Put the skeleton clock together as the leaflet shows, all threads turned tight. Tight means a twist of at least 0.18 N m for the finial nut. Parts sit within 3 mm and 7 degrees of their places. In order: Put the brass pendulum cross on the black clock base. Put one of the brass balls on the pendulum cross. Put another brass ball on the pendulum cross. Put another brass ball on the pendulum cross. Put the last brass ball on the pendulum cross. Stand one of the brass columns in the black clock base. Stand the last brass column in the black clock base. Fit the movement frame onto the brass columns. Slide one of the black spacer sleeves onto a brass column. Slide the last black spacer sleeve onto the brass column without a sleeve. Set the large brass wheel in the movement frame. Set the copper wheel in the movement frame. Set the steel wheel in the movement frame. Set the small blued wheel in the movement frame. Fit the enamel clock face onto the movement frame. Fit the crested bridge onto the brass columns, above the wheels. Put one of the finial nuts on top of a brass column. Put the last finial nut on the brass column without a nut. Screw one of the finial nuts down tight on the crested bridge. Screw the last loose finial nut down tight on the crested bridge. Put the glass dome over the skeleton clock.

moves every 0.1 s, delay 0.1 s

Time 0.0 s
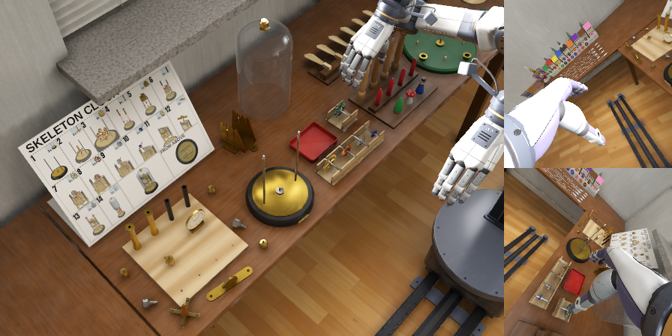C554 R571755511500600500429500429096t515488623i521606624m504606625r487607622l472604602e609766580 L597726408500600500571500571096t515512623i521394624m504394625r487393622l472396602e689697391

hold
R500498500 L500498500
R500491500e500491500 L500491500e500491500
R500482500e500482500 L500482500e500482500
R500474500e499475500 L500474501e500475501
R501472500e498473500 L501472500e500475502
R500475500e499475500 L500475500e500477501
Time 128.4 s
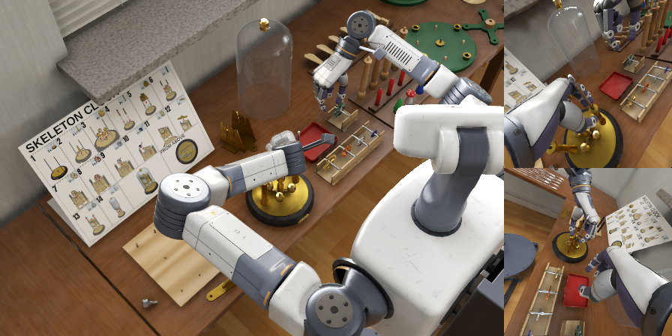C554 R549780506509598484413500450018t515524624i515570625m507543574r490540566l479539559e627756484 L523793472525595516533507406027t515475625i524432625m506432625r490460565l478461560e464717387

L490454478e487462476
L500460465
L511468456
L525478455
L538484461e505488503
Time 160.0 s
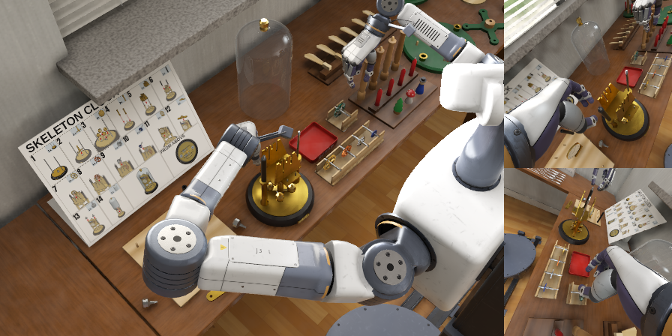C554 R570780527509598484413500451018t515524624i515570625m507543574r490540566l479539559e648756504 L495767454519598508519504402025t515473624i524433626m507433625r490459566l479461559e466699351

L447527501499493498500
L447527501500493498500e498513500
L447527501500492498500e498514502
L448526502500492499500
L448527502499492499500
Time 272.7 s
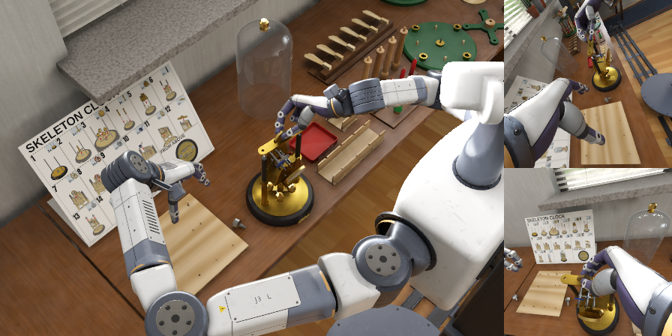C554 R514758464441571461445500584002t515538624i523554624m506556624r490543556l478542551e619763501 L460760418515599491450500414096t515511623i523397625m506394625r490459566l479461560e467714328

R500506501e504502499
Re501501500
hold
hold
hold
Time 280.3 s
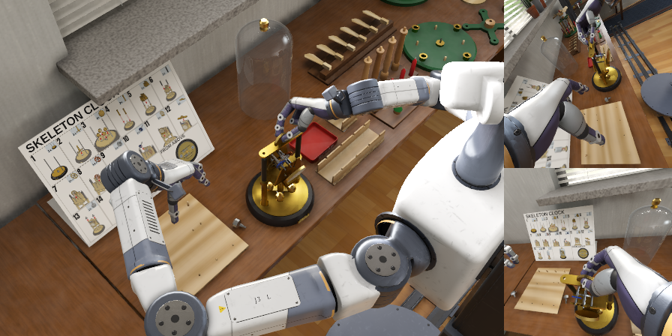C554 R514762464443571460444501583002t515538623i523554624m507556625r490543556l478542551e621764501 L460760418515599491450500414096t515511623i523397625m506394625r490459566l479461560e467714328

R500501500501500499500
R500502500
R500503500
R501504500
R501504500
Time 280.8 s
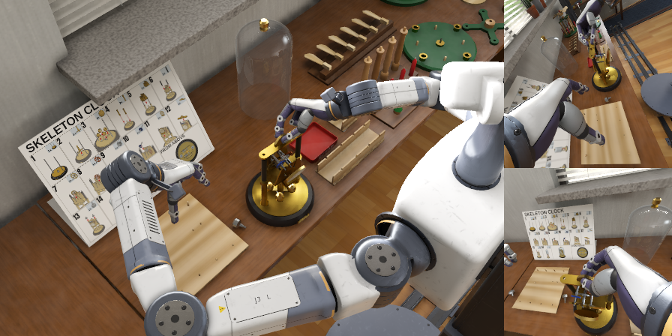C554 R514763464444572460444502583002t515538623i523554624m507556625r490543556l478542551e621764501 L460760418515599491450500414096t515511623i523397625m506394625r490459566l479461560e467714328

R501504500
R500504500
R500503500
R500502500
R500501500
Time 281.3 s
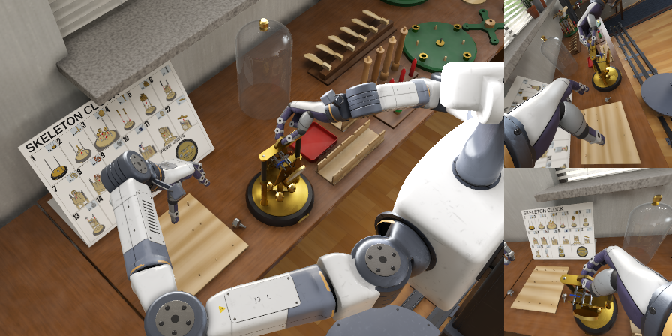C554 R515765464444572460444502583002t515538623i523554624m507556625r490543556l478542551e622765501 L460760418515599491450500414096t515511623i523397625m506394625r490459566l479461560e467714328

R500501500
R500501500
R500501500
R500501500
R500501500
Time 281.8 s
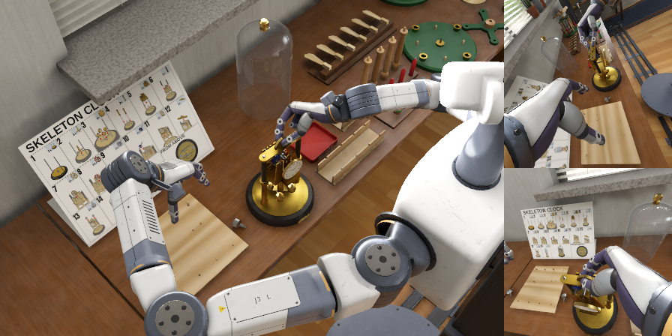C554 R514766464444572460444501583002t515538623i523554624m507556625r490543556l478542551e622765500 L460760418515599491450500414096t515511623i523397625m506394625r490459566l479461560e467714328

hold
R501501500
hold
hold
hold
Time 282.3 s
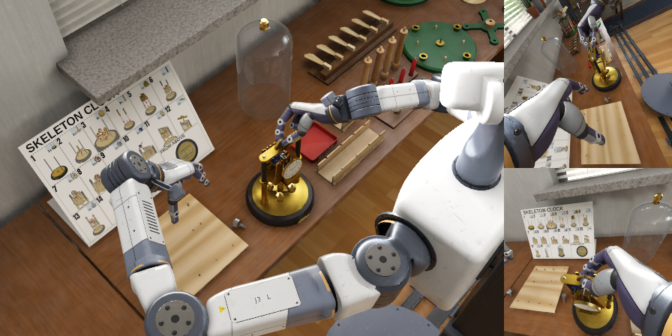C554 R515766464443572460444501583002t515538623i523554624m507556625r490543556l478542551e623766500 L460760418515599491450500414096t515511623i523397625m506394625r490459566l479461560e467714328

Rt503511496m499494497
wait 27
Rt502511496
hold
hold
hold
hold
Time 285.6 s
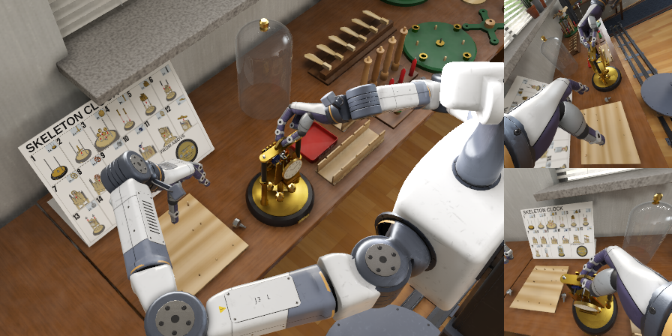C554 R515766464444572460444501583002t515538623i523554624m506556625r490543556l478542551e623766500 L460760418515599491450500414096t515511623i523397625m506394625r490459566l479461560e467714328

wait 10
Li499498499m500505500
Lt500501500i497498499m499528496
Li494497499m499553477
Li493496498m500551460
Rt501511496 Lm501530456
Lm501510473
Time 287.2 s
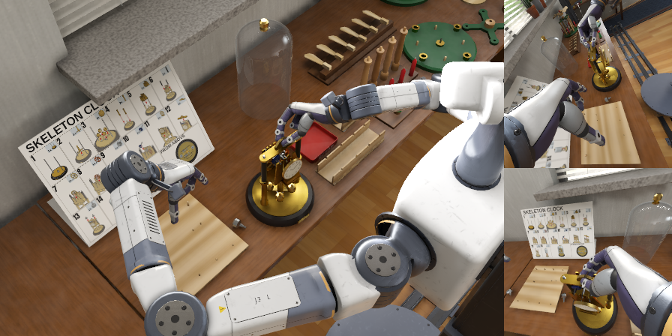C554 R515766464444572460444501583002t515538623i523554624m506556625r490543556l478542551e623766500 L460760418515599491450500414074t515512623i516395624m505452593r490459566l479461560e467714328

hold
Lm500500497
hold
Lm500500499
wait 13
Rt501508497i499495498m500496498 L504507503501500503500t500489501i500510502
Rt500503499i500498499m500499499 L509514506502501506500t500483502i500518502
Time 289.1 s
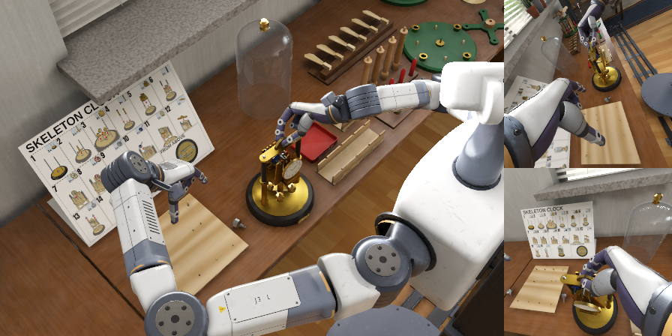C554 R515766464444572460444501583002t515538623i523554624m506556625r490543556l478542551e623766500 L460760418515599491450500414071t515512623i515394624m506456574r490459566l479461560e467714328

R500501500t500499500i500501500m500501500 L513521508503501509500t500485501i500516501
Rt500497500i500503500m500503500 L515523509503501511500t500488500i500512500
Rt500495500i500505500m500505500 L517527511504502512500t500489500i500512500
Rt500493500i500507500m500507500r500498504l500500503 L519530512504502513500t500488500i500512500
R500497500t500495501i500506501m500505501r500499504l500499503 L520531512504502514500t500489500i500512500
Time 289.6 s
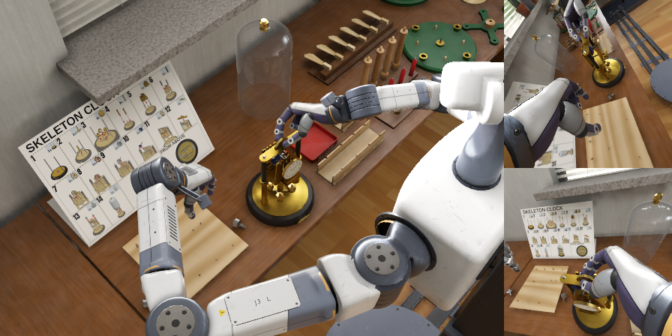C554 R515766464444572460444502583010t515534623i524558624m506560624r490543556l478542551e623766500 L467771423498600497448496415036t515489625i515419626m506456574r490459566l479461560e468716326

R501495501r500498507l501498506 L520531512504501514500t500491500i500505500
R503491502i500502501l500499503 L519531512505501514500t500502500
R504489503r500500504l500500503 L519532513505502514500t500497499i500507499m500500499r500500499l500500499
R506483505r500500502l500500502 L519531512504502514500t500497500i500502500m500500501r500501500l500501500
R509481508500499500500r500500502 L519531512504502514500t500494499i500505499m500500499r500500499e496507515
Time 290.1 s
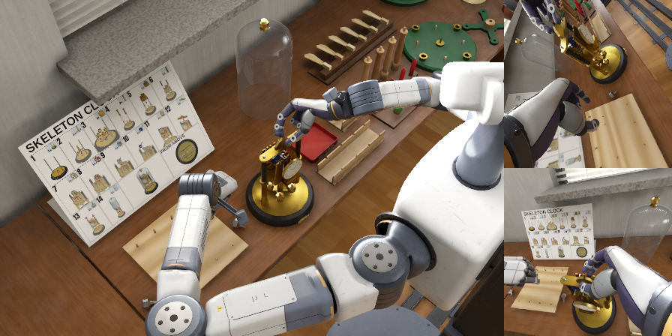C554 R516763465444572460444501583019t515530624i524564626m506564625r490541564l478540557e623764501 L475786429474597504447490416023t515481624i515430625m506457574r490459566l479461559e467720328

R516483517501495499500 L519531512504502515500t500498500i500498500m500500501r500500501
R523488528502490498500r500500501l500500501e540474516 L520532512505502515500
R529496538503484497500e556469515 L520532513505502515500
R531501543504481498500e561467510 L519531513505502514500l500499500
R532503545504480498500l501499501 L517529513504502514500
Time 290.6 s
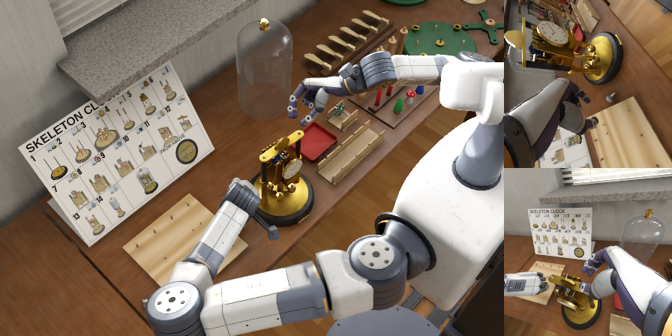C554 R526757476452575454432501573019t515530624i524564626m506564625r490540566l478540559e636755507 L484801435453587512448483416020t515478624i515428625m506457575r490460567l479462560e465727337

R533504545504481498500 L515527511504501512500r500500499
R532504544504481498500 L510525509503501510500
R530504542504481498500 L505524507503501507500
R527503537503483498500 L499520504
R523503530503486498500 L497516502
